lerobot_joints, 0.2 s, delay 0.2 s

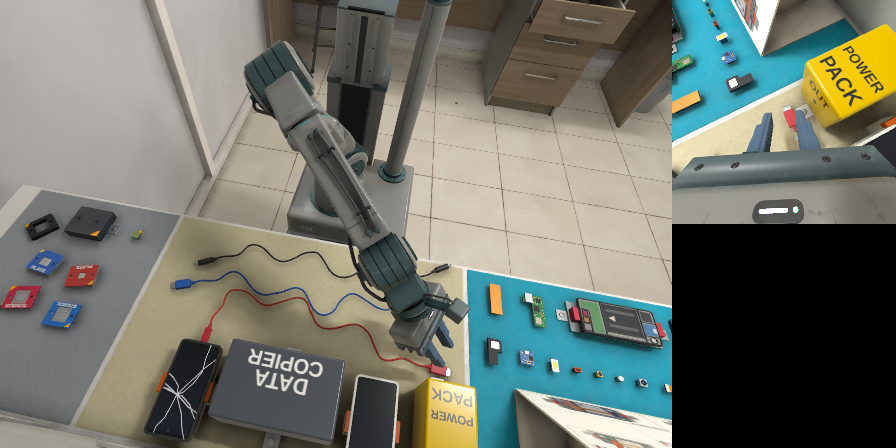R joints 39 29 76 105 -5 35 -39, 533 274 65, 23 60 -77, 93 -35 0, 28. Torso joints 292. Base. Camera 754 96 700, -56 -7 -82, -21 97 6
{"j1.pos": 38.6, "j2.pos": 29.4, "j3.pos": 75.7, "j4.pos": 105.2, "j5.pos": -4.9, "j6.pos": 34.9, "j7.pos": -39.2, "grip.pos": 26, "t1.pos": 291.6, "forward.pos": 0.0, "left.pos": 0.0, "turn_left.pos": 0.0}

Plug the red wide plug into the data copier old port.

{"j1.pos": 33.2, "j2.pos": 32.2, "j3.pos": 70.1, "j4.pos": 105.3, "j5.pos": -7.5, "j6.pos": 31.0, "j7.pos": -38.3, "grip.pos": 26, "t1.pos": 291.6, "forward.pos": -0.1, "left.pos": 0.0, "turn_left.pos": 0.0}
